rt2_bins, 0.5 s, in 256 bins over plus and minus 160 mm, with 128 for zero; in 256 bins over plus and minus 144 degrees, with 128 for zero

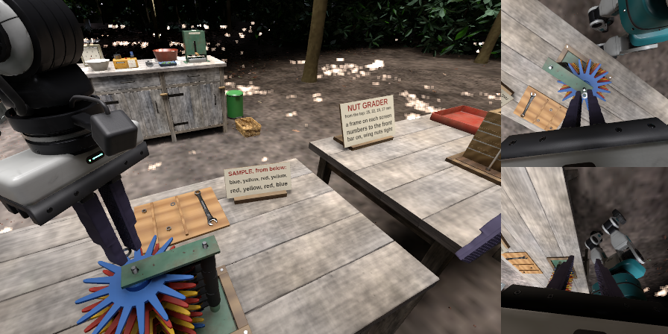R 414 -191 263, -26 43 -87, -86 -51 0, 50. L 283 267 264, 0 0 -100, -100 3 0, 14. Base. Camera 153 31 532, 78 30 -55, 35 -94 0

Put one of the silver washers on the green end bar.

0 128 128 128 128 128 128 155 128 127 112 128 128 128 237 128 128 128
